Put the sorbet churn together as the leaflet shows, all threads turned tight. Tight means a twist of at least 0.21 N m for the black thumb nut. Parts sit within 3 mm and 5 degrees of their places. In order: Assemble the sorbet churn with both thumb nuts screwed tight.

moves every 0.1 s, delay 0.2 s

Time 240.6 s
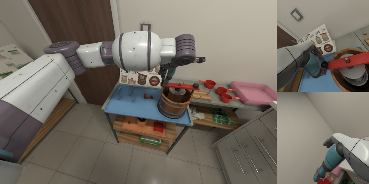C542 R667527283486518597594470519119t521486652i530630654m506630655e625627177 L540583368496600501514501401012t517466653i526422654m509444587e430538342 E510543

Lt501479497i503519495
Lt503479498i501519495
Lt504480497i498519494
Lt497498500i503503500
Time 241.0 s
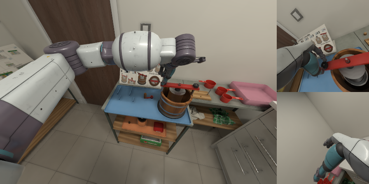C542 R667527283486518597594470519119t521486652i530630654m506630655e625627177 L540583368496600501514502401006t508461653i537425655m509444587e430537342 E510543

Lt495502500i503500500
Lt497504500i503498500
Lt502506500i498495499
Lt510509500i490492500
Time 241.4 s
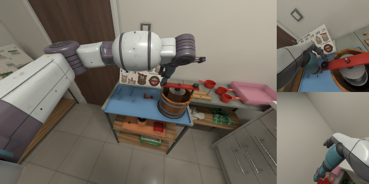C542 R667527283486518597594470519119t521486652i530630654m506630655e625627177 L540583368496600501514502401003t502459653i543427655m509444587e430537342 E510543

Lt516510500i484491500
Lt516507500i485494500
Lt510499499i491502499
Lt505489498i497511498
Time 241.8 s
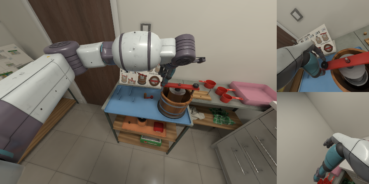C542 R667527283486518597594470519119t521486652i530630654m506630655e625627177 L540583368496600501514501401017t515468653i530418655m509444587e430538342 E510543

Lt503482496i501517496
Lt499482496i502517496
Lt498483496i503516495
Lt498483496i504516495
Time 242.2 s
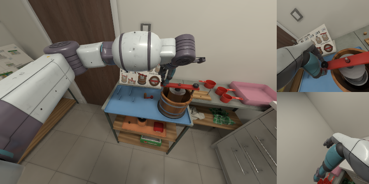C542 R667527283486518597594470519119t521486652i530630654m506630655e625627177 L540583368496600501514501401014t521467653i524421654m509444587e430538342 E510543

Lt498482496i505517495
Lt498480496i505517495
Lt499479497i504518495
Lt500479497i502519495
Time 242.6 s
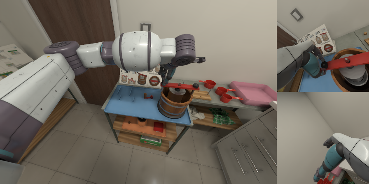C542 R667527283486518597594470519119t521486652i530630654m506630655e625627176 L540583368496600501514502401012t515465653i529422655m509444587e430538342 E510543

Lt502479497i501519495
Lt504480497i499519494
Lt496497500i503504499
Lt495500500i503501500
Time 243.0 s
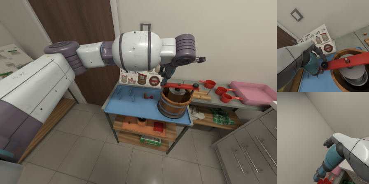C542 R667527283486518597594470519119t521486652i530630654m506630655e625627177 L540583368496600501514502401004t507459653i538426655m509444587e430538342 E510543

Lt495502500i503499500
Lt499504500i500497500
Lt507508500i493493500
Lt514510500i486491500
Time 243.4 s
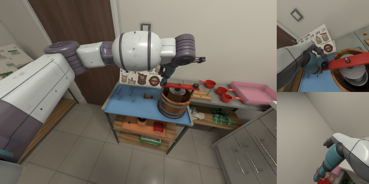C542 R667527283486518597594470519119t521486652i530630654m506630655e625627176 L540583368496600501514501401004t502460653i543427655m509444587e430538342 E510543

Lt517508500i484493500
Lt513503499i489499499
Lt507493498i495508498
Lt504485497i500515497
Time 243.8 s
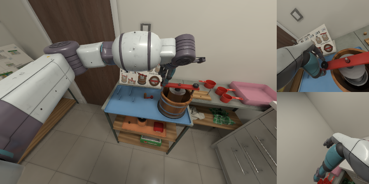C542 R667527283486518597594470519119t521486652i530630654m506630655e625627177 L540583368496600501514501401018t518469653i527417655m509444587e430538342 E510543

Lt502482496i501517496
Lt499483497i503516496
Lt498483496i504516495
Lt497482496
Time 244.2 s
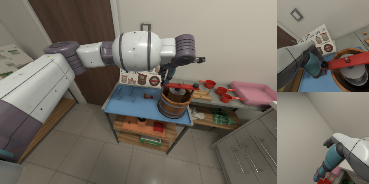C542 R667527283486518597594470519119t521486652i530630654m506630655e625627177 L540583368496600501514501401014t521467653i524422655m509444587e430538342 E510543

Lt497481496i504517495
Lt498480497i505518495
Lt498479497i504519495
Lt499479497i502520495
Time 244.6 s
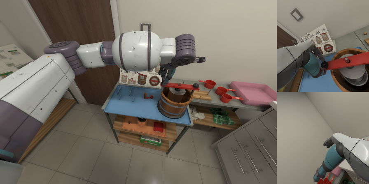C542 R667527283486518597594470519119t521486652i530630654m506630655e625627177 L540583368496600501514502401012t516465653i529422655m509444587e430538342 E510543

Lt501479496i500520494
Lt502480496i498520494
Lt502488498i498513496
Lt497496499i501505498
